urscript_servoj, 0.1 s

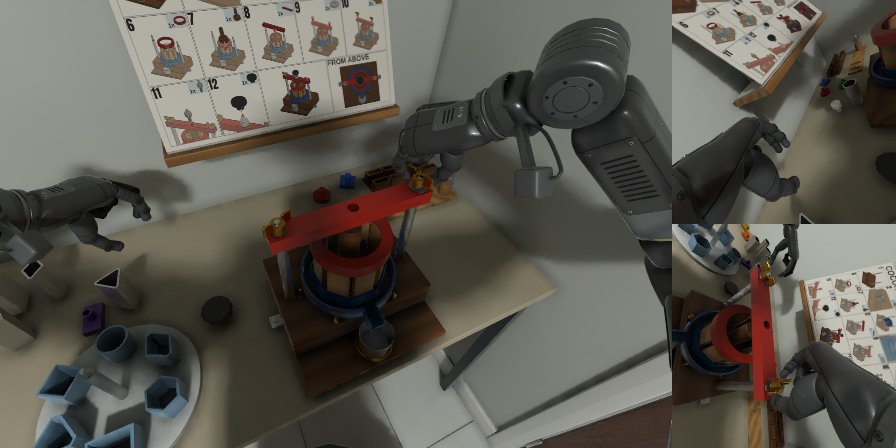R joints 60 55 -27 124 76 -88 -16, 449 -227 274, 34 -17 -93, 47 88 1, 14, tips 15 26 125, 15 68 126, 6 44 70, -10 39 62, -21 39 56. L joints 96 69 -97 112 77 -34 15, 520 231 181, 21 -15 -97, -79 55 -26, 44, tips 15 -17 125, 23 -77 126, 6 -76 125, -10 -41 66, -21 -39 60. Torso joints 251. Base. Head -13 43. Camera 110 -18 578, 65 -16 -74, -22 -98 2
servoj([1.0504, 0.9524, -0.4689, 2.1577, 1.3270, -1.5390, -0.2762]) # right
rq_move(217) # right
set_thumb([0.015, 0.026, 0.125]) # right
set_index([0.015, 0.068, 0.126]) # right
set_middle([0.006, 0.044, 0.070]) # right
set_ring([-0.010, 0.039, 0.062]) # right
set_little([-0.021, 0.039, 0.056]) # right
servoj([1.6770, 1.1982, -1.6863, 1.9524, 1.3375, -0.5933, 0.2683]) # left
rq_move(137) # left
set_thumb([0.015, -0.017, 0.125]) # left
set_index([0.023, -0.077, 0.126]) # left
set_middle([0.006, -0.076, 0.125]) # left
set_ring([-0.010, -0.041, 0.066]) # left
set_little([-0.021, -0.039, 0.060]) # left
set_torso([0.251])
set_base([0.000, 0.000, 0.0000])
set_head([-0.2204, 0.7578])

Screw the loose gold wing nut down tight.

servoj([1.0774, 0.9373, -0.4676, 2.0676, 1.3961, -1.5702, -0.3018]) # right
rq_move(181) # right
set_thumb([0.015, 0.016, 0.125]) # right
set_index([0.015, 0.078, 0.126]) # right
set_middle([0.007, 0.043, 0.072]) # right
set_ring([-0.010, 0.040, 0.063]) # right
set_little([-0.021, 0.039, 0.058]) # right
set_base([0.000, 0.000, -0.0004])
